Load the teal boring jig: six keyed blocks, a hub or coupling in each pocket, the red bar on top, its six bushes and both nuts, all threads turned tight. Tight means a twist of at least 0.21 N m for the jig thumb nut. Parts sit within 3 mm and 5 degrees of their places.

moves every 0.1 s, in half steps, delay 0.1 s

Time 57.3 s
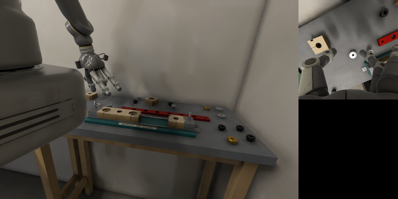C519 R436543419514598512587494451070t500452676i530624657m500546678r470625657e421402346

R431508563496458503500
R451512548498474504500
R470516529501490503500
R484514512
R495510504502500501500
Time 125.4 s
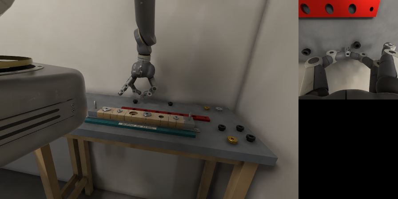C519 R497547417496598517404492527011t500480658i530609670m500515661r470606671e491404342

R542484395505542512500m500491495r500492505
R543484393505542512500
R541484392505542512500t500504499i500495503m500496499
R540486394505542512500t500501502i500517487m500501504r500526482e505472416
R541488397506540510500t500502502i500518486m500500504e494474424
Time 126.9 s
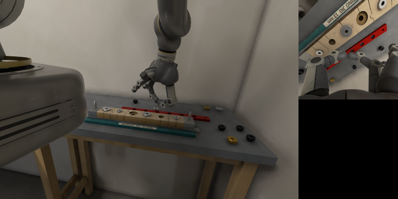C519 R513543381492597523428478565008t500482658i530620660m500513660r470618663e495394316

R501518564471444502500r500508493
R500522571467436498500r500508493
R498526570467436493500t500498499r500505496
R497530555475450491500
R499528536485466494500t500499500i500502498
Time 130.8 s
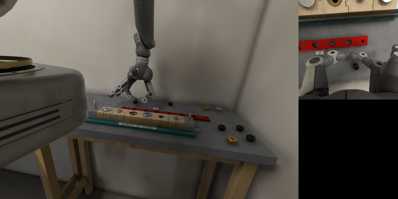C519 R490552404491599487404495527006t500483657i530624657m500512659r470623658e489409350

R503500499t500496501i500503497m500508502
R514498496t500487501i500505496m500516502
R528496495500496500500t500488501i500505496r500504497
R550492491502490501500i500504496
R569490488501486503500t500497500r500502498
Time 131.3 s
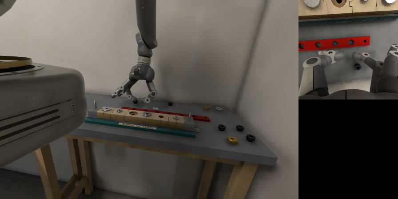C519 R494552403491599487403495524027t500474658i530622659m500524660r470623658e492409348

R577492485501486503500i500503497
R570498486501488503500i500503497
R550508491499490502500
R531514494
R515514497500498500500
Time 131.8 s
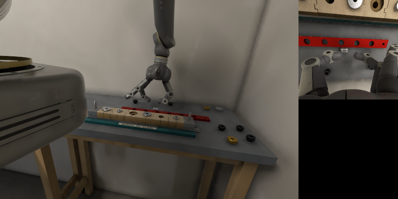C519 R511551400490599486401492513031t500472658i530621660m500526660r470625657e499411344

R504510497i500503497
hold
R499502502
Ri500503497
hold
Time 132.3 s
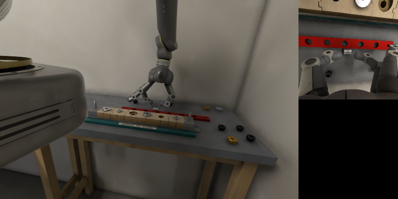C519 R513553400490599486401492512031t500472658i530620661m500526660r470625657e501413345

Ri500503497
Ri500503497
Ri500506494
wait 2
R498510499
R496518498498498499500
R498518499
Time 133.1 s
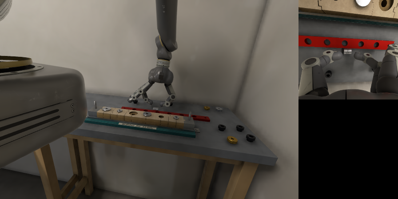C519 R513555400490599486401492512031t500472658i530619662m500526660r470625657e501414346

R499514502
hold
hold
hold
hold
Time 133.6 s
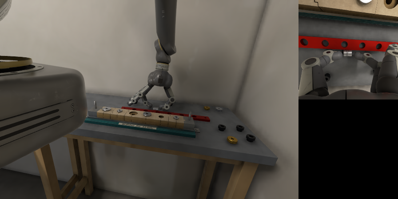C519 R512557400491598485401492512031t500472658i530619662m500526660r470625657e501415347

Rt500508500m500492500
Rt500501500m500499500
Rt500502499i500504496m500496499r500497502
Rt500505500i500506495m500495500r500500499
Rt500509500m500495500r500501499
Rt500504500m500496500
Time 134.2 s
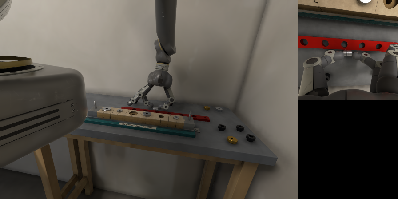C519 R512557400491598485401492512018t500479658i530622659m500520660r470624657e501415347

Rt500498499m500499499
Rt500499498i500499500m500495497r500498502
Rt500502498i500495504m500493496r500494505
Rt500504498i500493506m500493497r500493506
Ri500492506r500492506
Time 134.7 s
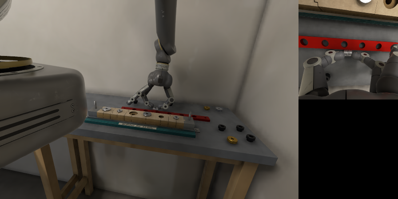C519 R512557400491598485401492512018t500478658i530620661m500519659r470620661e501415347

Rt500505498i500492506m500493497r500492506
Ri500492506r500492506
Ri500492505r500492505
Ri500492505m500492497r500492505
Ri500492505r500492505
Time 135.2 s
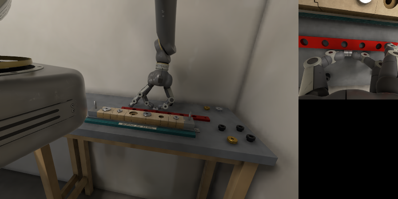C519 R512557400491599485401492512017t500478658i530607670m500519660r470608669e501415347

Ri500492505r500492505
R500498500r500492504
Ri500497501r500493503
R500498500i500499500r500495502
R500492500i500499500r500497502
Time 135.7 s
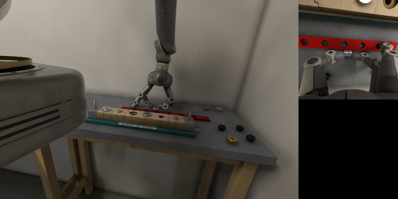C519 R512557400491598485401492512017t500478658i530599675m500518660r470597675e501415347

R498480499i500497501
R486474501502502501500
R463478505503504499500i500497501r500499500
R439486512503510499500
R413492516504518500500
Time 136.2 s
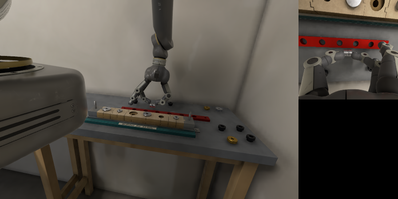C519 R505552401490599488402492516017t500478658i530595676m500518660r470594676e497410345

R401498518505522498500
R395502520508522498500
R394502519508522498500
R395504517507524499500
R402506517507522499500
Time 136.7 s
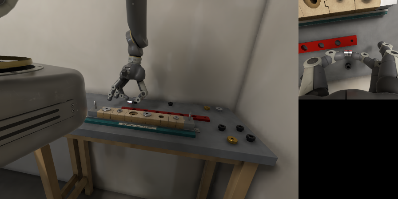C519 R476552407491599496407493537017t500478658i530595676m500518660r470594676e482405349

R413510516505518498500
R433512513504514497500
R456514510503508499500
R475512504
R491510500
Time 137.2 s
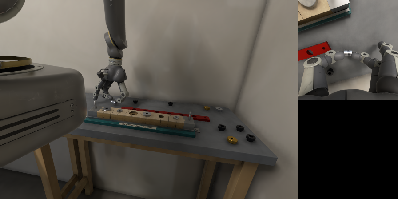C519 R459555410492600500412493547017t500478658i530595676m500518660r470594676e473405354

R498508499
hold
R502502501
hold
hold
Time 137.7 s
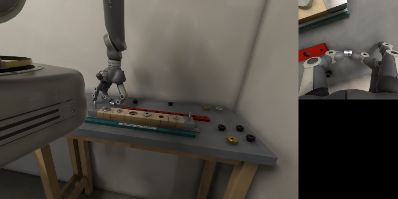C519 R459557410492600501412492546017t500478658i530595676m500518660r470594676e473406355

R500502500
hold
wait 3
Rt500502499m500496498
R500502500t500501500m500499500
R500500500t500498500m500502500
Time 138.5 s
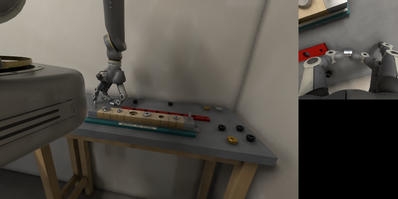C519 R459557410492600501412492546017t500478658i530595676m500519660r470594676e473406355

R500496500t500497500m500503500
R500490500500502500500t500495500i500502499m500505500r500502499
R501484498500506500500t500495500i500515492m500506500r500515492
R501486498498522504500t500497500i500517491r500517491
R502494501496540507500i500516490r500516490
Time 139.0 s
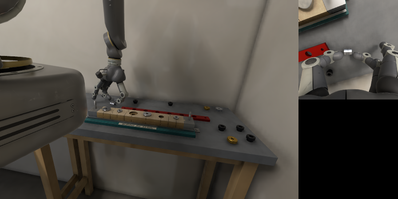C519 R459554410491600501416492553029t500473658i530607670m500525660r470607670e473405353

R504496502494560511500i500515489r500515489
R502496501493576512500i500513491r500513490
R503496499495582513500
R503496499498584515500i500505496r500505496
R504496497500584516500
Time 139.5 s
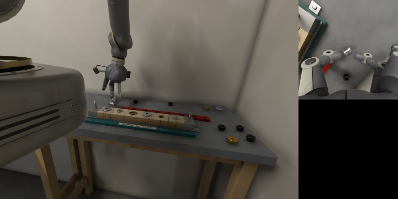C519 R460554410481598506473488596030t500472658i530623658m500526660r470624658e474403351

R504496497503582515500
R501496498506574515500
R501496498506564510500
R502498496505550507500
R499500497504534505500
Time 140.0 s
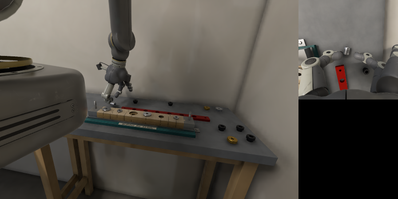C519 R460552410480595524539485591030t500472658i530625657m500526660r470625657e477400346

R500502500503518504500
R499504502
R500504500500500500500
hold
R501502498
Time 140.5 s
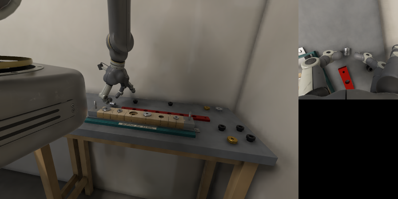C519 R460553410481594527547485587030t500472658i530625657m500526660r470625657e478401345

hold
hold
hold
hold
R499512502
R497524501
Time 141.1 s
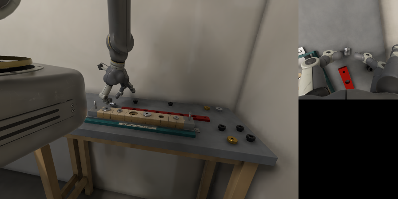C519 R460554410481594527547485587030t500472658i530625657m500526660r470625657e479402346

R500524500
R502518501
R500512500
R500508500
hold
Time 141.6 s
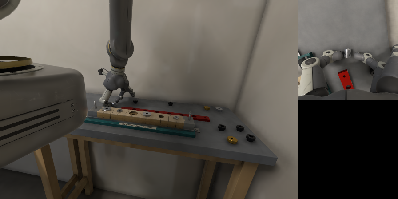C519 R460559410481594526547485587030t500472658i530625657m500526660r470625657e482405349

hold
hold
R498502499t500505500m500495500
hold
Rm500495500
Rt500503500m500495500
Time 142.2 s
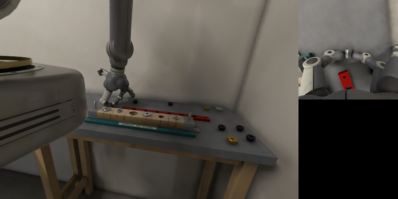C519 R460560410481594527547485587022t500476658i530625657m500521660r470625657e482405349

Rt500503500m500495500
Rt500503500m500495500
Rt500504500m500495500
Rt500504500m500499500
Rt500500499i500499501m500497498r500499501
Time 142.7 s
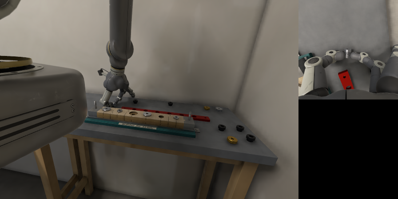C519 R460560410481594527547485587013t500480659i530625657m500516661r470625657e482405349

R500500500t500501498i500495505m500494497r500494505
Rt500503497i500493506m500491495r500493506
R500498500i500493506m500493496r500492506
Rt500505498i500492506m500493497r500492506
R500496500i500492506r500492506
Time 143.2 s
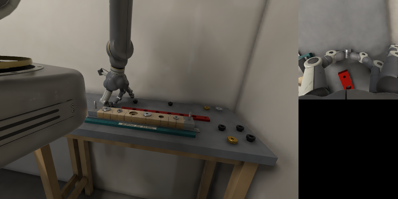C519 R460559410481594527547485587012t500479658i530616664m500515660r470615664e482405349

R500488500499500497500i500492506r500492505
R500482500499500493500t500505498i500492505m500492497r500492505
R497486501498500487500m500492496r500492505
R496494500495500484500r500492505
R497498501495500481500i500495503r500492504
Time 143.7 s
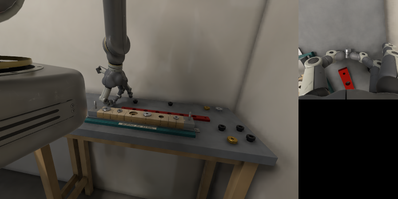C519 R460556410488596525546483587012t500480658i530605671m500515660r470603672e469401350

R497498501495500481500i500494503r500494503
R497498501495500481500r500495502
R499498502495502481500e409502507
R497498501495502479500i500497501r500497501
R497498501494500478500i500496501
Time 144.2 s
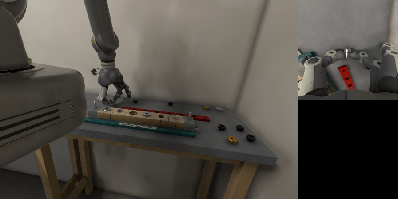C519 R460556410505598520543479588012t500480658i530598675m500515660r470595676e445401352

R497498501494498478500e405516502
R497500501494500478500
R499500502494500478500e411522499
R497500501494500478500
R498500499494500478500e421528495
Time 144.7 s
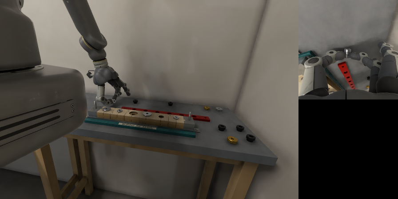C519 R459556410524596515538477589012t500480658i530595676m500515660r470595676e421406352

R497500501495498477500e426530493
R496500500492498473500
R494500499489498462500e392562488
R493500501486496451500e386580487
R495500502487496454500
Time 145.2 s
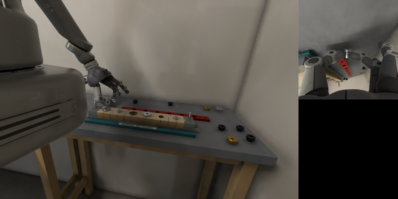C519 R459555410553585507528474592012t500480658i530595676m500515660r470595676e397419349

R497502501489496462500
R498502499492498473500
R498502499496498486500
R500502500498498495500
R503504499
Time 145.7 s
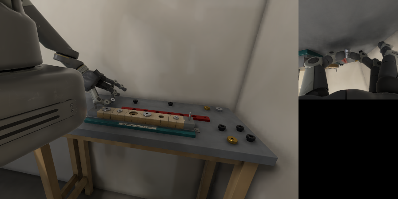C519 R459555410569572504521474594012t500480658i530595676m500515660r470595676e384432347

hold
hold
hold
hold
R500504500
R500508500
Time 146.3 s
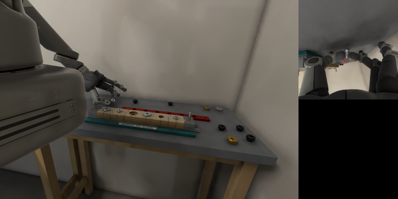C519 R459556410569572504521474594012t500480658i530595676m500515660r470595676e384433347

R500510500
R500508500
R497506501
R495504502
R493504501
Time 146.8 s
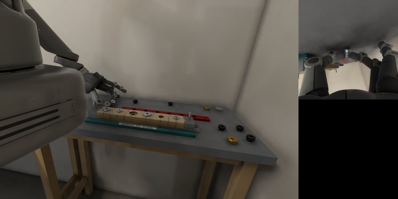C519 R458558410569572504521474594012t500480658i530595676m500515660r470595676e383434348

R493504501
R492502502
R490502501
hold
hold
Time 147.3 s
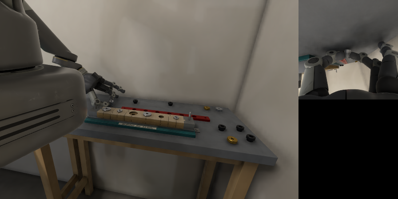C519 R456558410569572504521474594012t500480658i530595676m500515660r470595676e383434347

hold
Rt500504498m500495497
R500498500t500501500m500499500
Rt500499500m500501500
Rt500497500m500503500
Rt500496500m500504500
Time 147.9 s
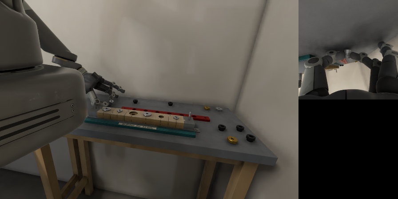C519 R456558410569572504521474594013t500479658i530595676m500516660r470595676e383434347

R500496500t500492500i500508496m500509500r500509496
R500486500t500491500i500516492m500512500r500519490
R500474500i500522487m500509500r500520488
R500468500t500497500i500518488r500516489
R503470499i500513490r500512491
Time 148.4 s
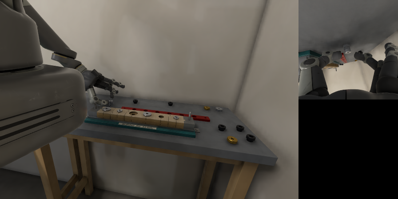C519 R456553411569572504521474594035t500470658i530616664m500528660r470615664e384431345

R503478499r500509493
R500488500i500504496
R500494500i500502498r500502498
hold
hold
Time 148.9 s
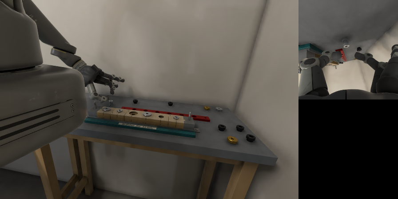C519 R456550411569572504521474594035t500469658i530624657m500528660r470624657e384428344

hold
R500502500500504512500t500501499m500499499
R502502501503508524500t500503499i500498502m500496498r500498502
R509502500504510543500t500504500i500501500m500497500r500501500e589428521
R509502500505512557500t500504500m500496500e621416525
R508500502505510557500t500501500i500500501m500498500r500499500e627424522
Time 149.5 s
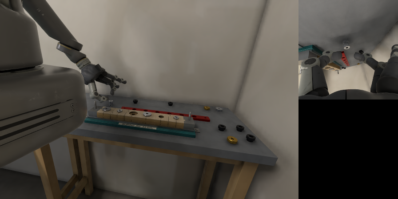C519 R457551410550586502532479592030t500472658i530624657m500525660r470625657e402415349

R506500501505506553500t500501500i500499500m500498500r500500499e620442518
R504502500503506548500t500499500r500501499
R506502501502504542500t500502499i500499501m500496499r500501499e615468515
R506502501503502536500t500501500i500504496m500499500r500504496
R502502501504502523500t500503499i500503497m500497499r500503497
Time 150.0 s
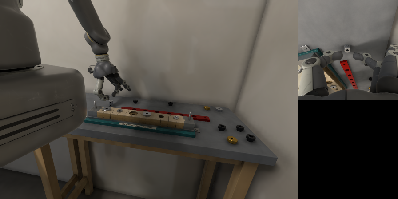C519 R457552411509600503543494590025t500474657i530620661m500522659r470620661e431404353

R500504500501502510500t500501500i500505496m500502501r500505496
R497504501500500504500i500503497m500502501
R502504501i500505496
Ri500505496r500504496
Rr500503497
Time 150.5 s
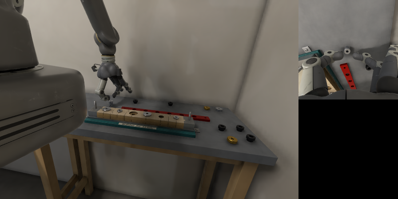C519 R457553411502600503544496590025t500475657i530621660m500523660r470622659e436404354

R498500499i500502498r500503497
Rr500504496
hold
hold
R497508501
R496514500
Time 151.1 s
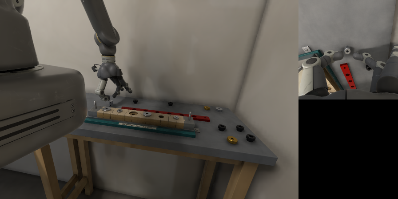C519 R457553411502600503544496590025t500475657i530624657m500523660r470622659e436404355

R497516501
R500512500
R501506498
hold
hold
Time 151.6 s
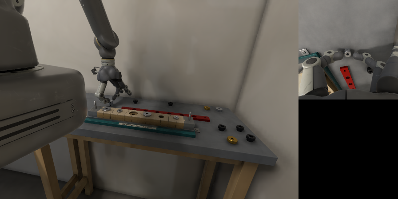C519 R456556411502600503544496590025t500475657i530624657m500523660r470622659e436406356

hold
Rt500505500m500495500r500503498
hold
Rm500495500
Rt500503500m500495500
Rt500503500m500495500
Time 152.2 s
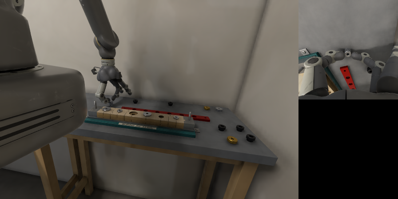C519 R456556411502600503544496590015t500479657i530624657m500518660r470624657e436405356

Rt500503500m500495500
Rt500499500m500499500
Rt500501498i500498502m500496497r500497502
Rt500503498i500493506m500494496r500493506
Rt500504497m500493496r500492506
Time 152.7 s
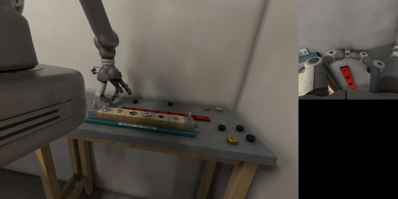C519 R456556411502600503544496590012t500479658i530624658m500515660r470622658e436405356

R501494498t500505498i500492506m500492497r500492506
R503480499i500492506r500492506
R515470490i500492506m500492496r500492505
R536470472503500499500i500492505r500492505
R560472453506500497500i500492505r500492505
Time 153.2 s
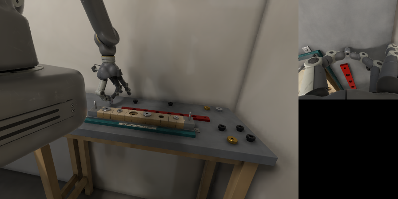C519 R459551409502600504544496590012t500480658i530611668m500515660r470610668e438401352

R579476439507502495500i500492505r500492504
R590480433509502496500i500492504r500492504
R593482430510502494500r500493504
R592484428508502493500
R590484428508502493500i500495502r500495503
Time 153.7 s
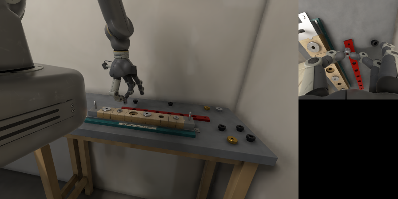C519 R482545392506599513545486588012t500479658i530599674m500515660r470599674e453392338

R591484429510502494500e550478450
R594484429510502494500e544482453
R588488432507502495500e542488457
R579492439507500495500e543492464
R566500450505500496500e540498474
